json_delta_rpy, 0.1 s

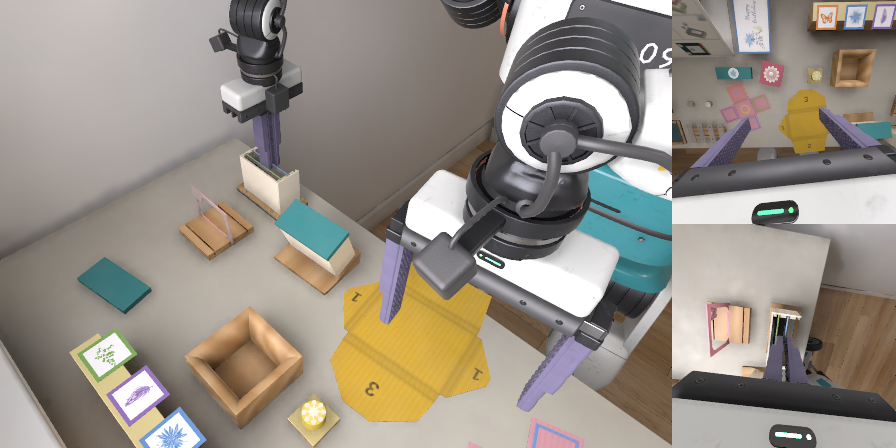R 206 -488 93, 0 0 -100, -99 13 0, 6. L 439 -36 253, 0 0 -100, 0 -100 0, 128. Base. Camera 679 -8 638, -56 -39 -73, -59 80 3

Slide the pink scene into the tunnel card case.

{"right": {"position": {"x": 0.0, "y": 0.0, "z": 2.5}, "grip": 0.12}}
